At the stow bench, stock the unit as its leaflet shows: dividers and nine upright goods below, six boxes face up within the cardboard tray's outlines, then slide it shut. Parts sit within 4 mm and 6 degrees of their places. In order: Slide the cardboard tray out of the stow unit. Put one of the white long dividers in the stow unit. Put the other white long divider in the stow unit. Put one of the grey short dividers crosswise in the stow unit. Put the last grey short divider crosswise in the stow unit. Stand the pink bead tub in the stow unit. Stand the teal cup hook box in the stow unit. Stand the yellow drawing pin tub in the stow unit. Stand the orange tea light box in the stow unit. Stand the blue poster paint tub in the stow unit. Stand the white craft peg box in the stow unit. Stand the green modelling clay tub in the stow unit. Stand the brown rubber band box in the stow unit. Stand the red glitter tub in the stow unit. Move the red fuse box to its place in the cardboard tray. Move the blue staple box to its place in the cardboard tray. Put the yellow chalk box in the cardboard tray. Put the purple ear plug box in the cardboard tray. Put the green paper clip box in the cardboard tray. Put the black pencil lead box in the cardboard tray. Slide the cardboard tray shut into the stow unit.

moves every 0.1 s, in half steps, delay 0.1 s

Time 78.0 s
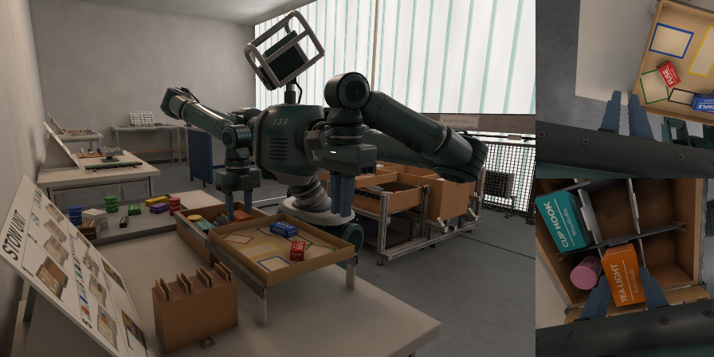C512 R478574462500600500585500553041e428496514 L532548396500600500446500584012e596525418

R500546500e503514491
R500532500
R500518500
R500510500500500500510
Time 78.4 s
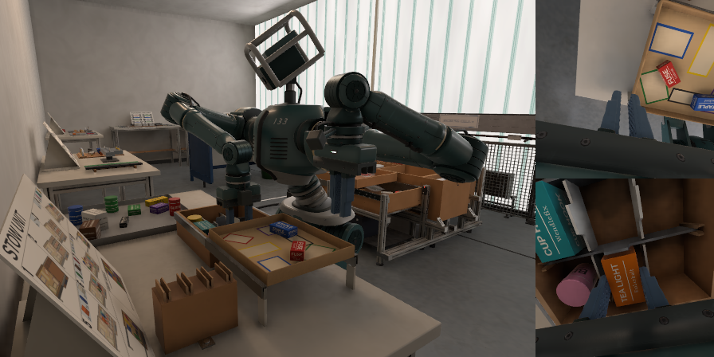C512 R478582463500600500585500553041e428499511 L532548396500600500446500584012e596525418

R500502500500500500505
hold
R500500500
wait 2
R500470500
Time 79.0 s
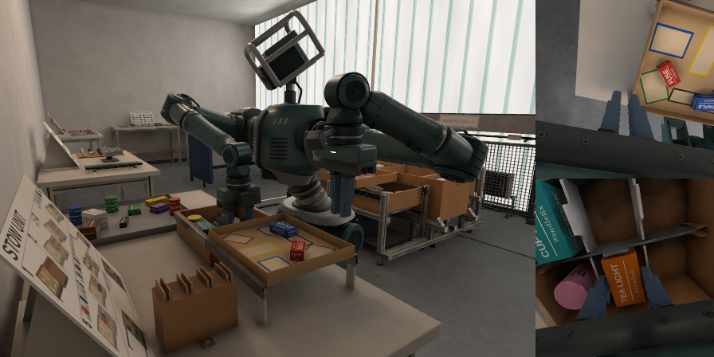C512 R478583463500600500585500553046e428500511 L532548396500600500446500584012e596525418

R496436501500502500500
R477412513500506500500
R453410530500512500500
R419442552500522500500
